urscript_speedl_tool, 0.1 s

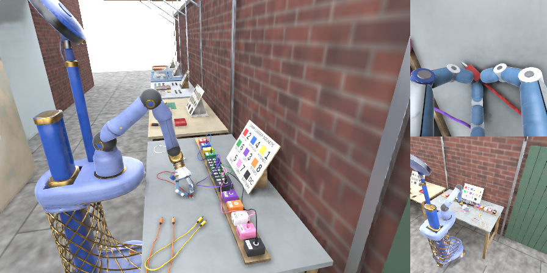R -95 773 1075, 34 82 -46, -48 57 67, 13, tips 0 -17 132, 13 4 132, -12 4 132. Base. Camera 1618, -1 38 92, 100 2 0

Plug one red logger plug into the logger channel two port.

speedl(in_tool([0.000, 0.000, 0.000, 0.00, 0.00, 0.00]), a=5)
rq_move(241)
set_thumb([0.000, 0.000, 0.000])
set_index([-0.010, -0.002, 0.004])
set_middle([0.021, -0.007, -0.003])
set_base([0.000, 0.000, 0.00])
